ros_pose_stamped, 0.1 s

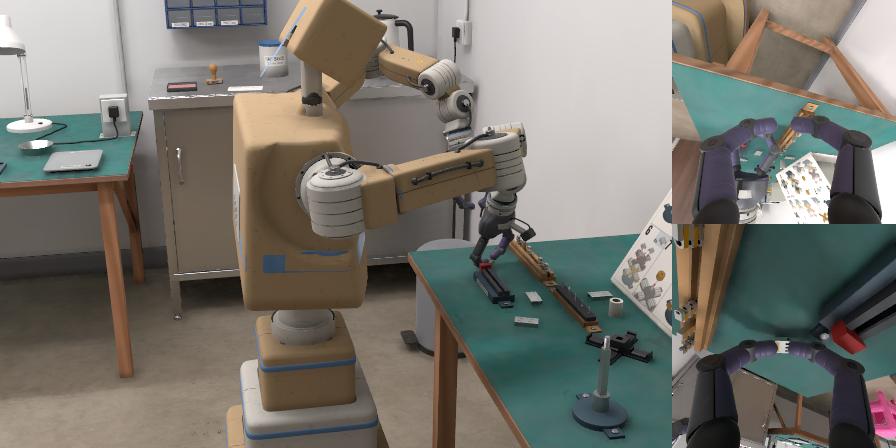R 411 86 12, -2 33 -95, -84 -52 -16, 10, tips 0 -15 130, 0 12 131. L 431 232 81, 14 -37 -92, 93 37 0, 13, tips 0 15 130, 0 -15 131. Base. Camera -156 -1520 729, 14 93 -35, 99 -16 -2
right_pose: {position: {x: 0.4111, y: 0.0860, z: 0.0120}, orientation: {x: -0.867, y: 0.470, z: 0.087, w: 0.141}}
right_gripper: {position: 0.0105}
right_thumb: {thumb_x: 0.0000, thumb_y: -0.0149, thumb_z: 0.1300}
right_index: {index_x: 0.0000, index_y: 0.0122, index_z: 0.1310}
left_pose: {position: {x: 0.4312, y: 0.2316, z: 0.0806}, orientation: {x: 0.550, y: 0.810, z: -0.115, w: 0.167}}
left_gripper: {position: 0.0135}
left_thumb: {thumb_x: 0.0000, thumb_y: 0.0153, thumb_z: 0.1298}
left_index: {index_x: 0.0000, index_y: -0.0148, index_z: 0.1307}
base: {forward: 0.0000, left: 0.0000, turn_left: 0.000}

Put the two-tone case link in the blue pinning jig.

right_pose: {position: {x: 0.4121, y: 0.0870, z: 0.0226}, orientation: {x: -0.902, y: 0.401, z: 0.024, w: 0.159}}
right_gripper: {position: 0.0000}
right_thumb: {thumb_x: 0.0000, thumb_y: -0.0071, thumb_z: 0.1257}
right_index: {index_x: 0.0000, index_y: -0.0003, index_z: 0.1238}
left_pose: {position: {x: 0.4313, y: 0.2316, z: 0.0805}, orientation: {x: 0.551, y: 0.809, z: -0.116, w: 0.168}}
left_gripper: {position: 0.0138}
left_thumb: {thumb_x: 0.0000, thumb_y: 0.0152, thumb_z: 0.1298}
left_index: {index_x: 0.0000, index_y: -0.0155, index_z: 0.1308}
base: {forward: 0.0001, left: -0.0001, turn_left: 0.000}
